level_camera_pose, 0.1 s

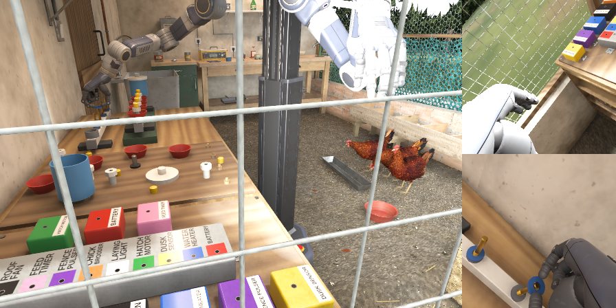R -534 267 1173, 0 100 0, -92 0 -40, 11, tips 17 28 107, 18 64 108, 6 45 64, -10 42 58, -22 41 52. L 275 111 624, 0 100 0, 11 0 99, 96, tips 15 12 123, 21 -106 124, 4 -106 125, -13 -107 122, -28 -104 102. Base. Camera 1221, -1 38 93, 100 2 0
R367567543500600500408500460011t500500500i500500500m500500500r500500500l500500500 L569528406500600500511500599096t500500500i500500500m500500500r500500500l500500500 B500500500

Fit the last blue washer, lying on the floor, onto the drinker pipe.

R366570543500600500408500460000t500503498i501496498r500499500l501500500
